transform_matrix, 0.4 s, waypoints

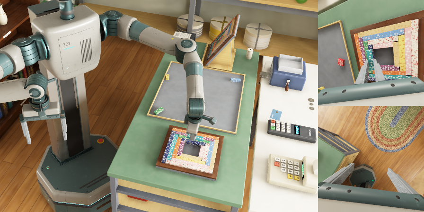R 492 -362 270, -1 0 -100, -47 -88 0, 128. L 703 266 78, -18 25 -95, 55 -78 -30, 18. Base. Camera 1557 -725 1341, -57 51 -64, 64 77 4
right matrix: 0.885 -0.466 -0.006 0.492 -0.466 -0.885 -0.001 -0.362 -0.005 0.004 -1.000 0.270; gripper: 0.128
left matrix: 0.814 0.552 -0.179 0.703 0.580 -0.776 0.247 0.266 -0.002 -0.304 -0.953 0.078; gripper: 0.018
base: 0.000 0.000 0.000

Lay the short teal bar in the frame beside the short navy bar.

right matrix: 0.885 -0.466 -0.007 0.491 -0.466 -0.885 0.000 -0.362 -0.006 0.004 -1.000 0.270
left matrix: 0.814 0.554 -0.177 0.709 0.581 -0.774 0.253 0.246 0.003 -0.309 -0.951 0.056; gripper: 0.000
